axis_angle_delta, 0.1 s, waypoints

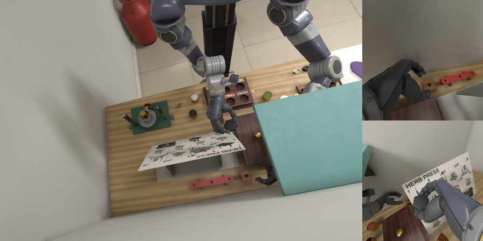R 449 -20 256, 46 53 -71, 75 -66 -1, 42, tips 15 18 124, 24 74 125, 6 76 125, -10 42 56, -22 42 51. L 626 87 99, 2 -67 -74, -99 -11 8, 45, tips 15 -17 125, 24 -77 125, 6 -77 125, -10 -40 66, -21 -39 59. Base. Camera 664 -110 999, -32 -13 -94, 5 99 -16

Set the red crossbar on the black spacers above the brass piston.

right position: 0.5 -4.7 1.5; rotation: -0.03 -0.06 1.00 9.6; gripper: 2.7; thumb: 0.1 2.1 -0.5; index: -0.1 -1.0 -0.2; middle: 0.0 -1.0 -0.3; ring: 0.1 -0.1 0.1; little: 0.0 0.0 0.0
left position: 0.7 -2.5 -1.5; rotation: -0.84 0.54 -0.03 1.5; gripper: 4.6; thumb: 0.0 0.1 0.0; index: 0.0 -0.1 0.0; middle: 0.0 0.1 0.0; ring: 0.0 0.0 0.0; little: 0.1 0.0 -0.1
base: 0.0 0.0 0.0
